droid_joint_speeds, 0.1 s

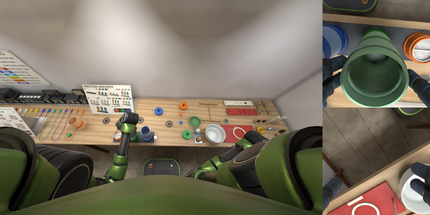R joints 59 -14 125 -34 -89 -126, 190 -520 213, 0 0 -100, 48 88 0, 88, tips 0 -53 145, 12 52 147, -12 52 147. L joints -10 -15 122 -42 -107 -94, 358 244 187, 1 0 -100, 3 100 0, 70, tips 0 43 145, 12 -44 147, -12 -44 147. Torso joints 829. Base. Camera 99 -1 968, 51 0 -86, 0 -100 0

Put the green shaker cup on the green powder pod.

[0.00, 0.00, 0.00, 0.00, 0.00, 0.00, 0.30, 0.000, 0.000, 0.000, 0.000, 0.000, 0.000, 0.000, 0.000, 0.000, 0.00, -0.05, 0.03, 0.02, 0.18, -0.19, 0.56, 0.000, 0.000, 0.000, 0.000, 0.000, 0.000, 0.000, 0.000, 0.000, 0.000, 0.000, 0.000, 0.00]
